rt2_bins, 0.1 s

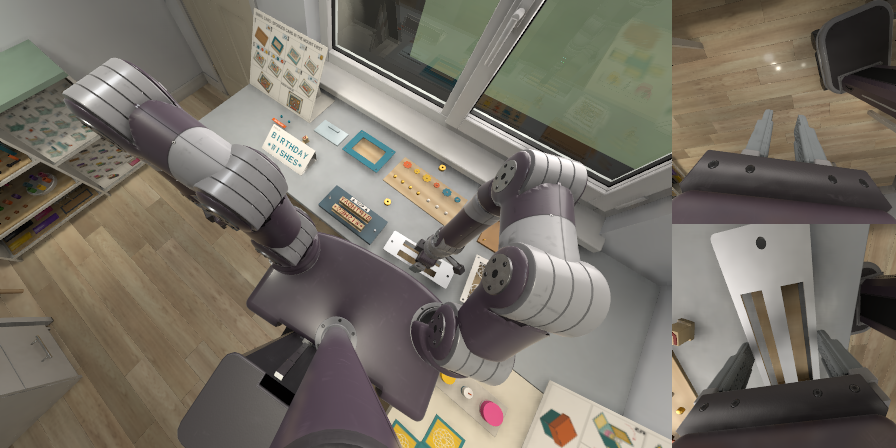R 294 -143 25, 1 0 -100, -100 8 -1, 87. L 62 455 126, -1 -1 -100, -51 -86 1, 32. Base. Camera -10 30 819, 31 18 -93, 50 -87 0

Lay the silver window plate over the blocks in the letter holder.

0 128 132 144 128 128 128 45 128 128 128 128 128 128 169 128 128 128
